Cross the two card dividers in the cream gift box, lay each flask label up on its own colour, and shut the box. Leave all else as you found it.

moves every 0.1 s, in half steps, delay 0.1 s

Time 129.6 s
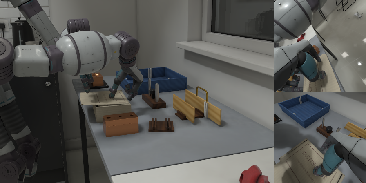C515 R484587562455589511574530560049t522510653i521605655m509555593e396533478 L449574553510599502473501596023t521473653i522412655m509445593e400565674

hold
R490500494501504498500 L488520503500504500500
R482500488501508498500 L477540506501506498500
R482500488501510498500 L475550507501508496500
R490500492501510498500t499500501 L482544503501506496500
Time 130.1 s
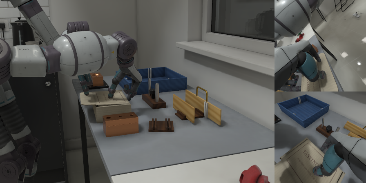C515 R482587560456589513576530557048t523511653i521605655m509555593e392533475 L446580554511599502476501597023t521473653i522412655m509445593e397566677

R495502497501506498500 L492540500501504498500
R499502498t499499501 L496540499
L496540499
L494540500
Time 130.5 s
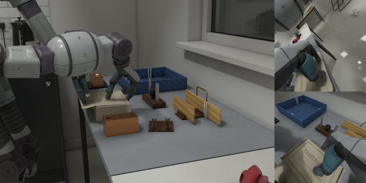C515 R482587560458590515579528555050t522511654i521606655m509555593e390533474 L444587554513599502479501598023t519472653i522412655m509445593e394567679

L492540500t503500501
Rt500505500i501494500m500500498 L494534500
Rm500499496 L496528499
L498526501
